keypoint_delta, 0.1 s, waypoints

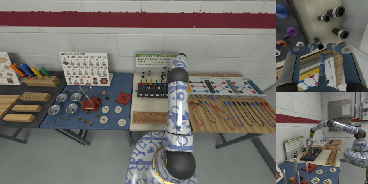R 326 645 715, 8 95 31, 68 -27 67, 29, tips 0 -23 146, 19 11 146, -19 12 147. Base. Camera 727, 0 78 63, 100 0 0

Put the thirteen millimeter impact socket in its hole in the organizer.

R500520500498501497504499503t500500500i500500500m500500500 B500500500
